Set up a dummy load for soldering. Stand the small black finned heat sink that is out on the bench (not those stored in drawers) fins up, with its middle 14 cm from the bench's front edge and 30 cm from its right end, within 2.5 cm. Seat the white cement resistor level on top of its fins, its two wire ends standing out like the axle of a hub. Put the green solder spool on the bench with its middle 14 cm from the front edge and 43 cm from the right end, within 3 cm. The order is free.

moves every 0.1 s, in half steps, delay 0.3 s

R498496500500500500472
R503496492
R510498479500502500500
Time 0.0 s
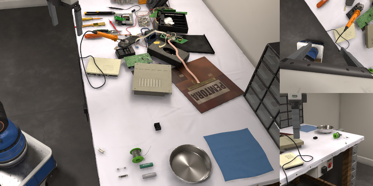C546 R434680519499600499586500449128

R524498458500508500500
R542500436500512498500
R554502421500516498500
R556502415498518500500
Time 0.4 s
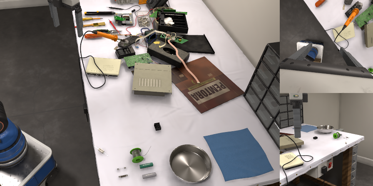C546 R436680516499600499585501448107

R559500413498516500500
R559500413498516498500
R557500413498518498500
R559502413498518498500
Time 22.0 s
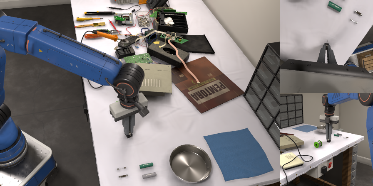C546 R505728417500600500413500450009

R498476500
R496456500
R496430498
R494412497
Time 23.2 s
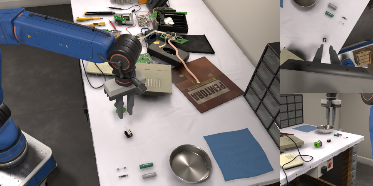C546 R501699416500600500413500450026

hold
hold
hold
hold
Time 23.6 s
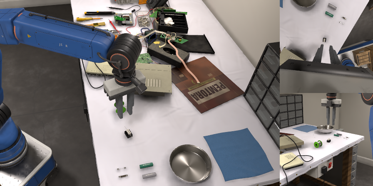C546 R501699416500600500413500450026

hold
hold
hold
hold
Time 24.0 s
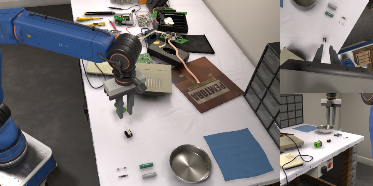C546 R501699416500600500413500450026

done
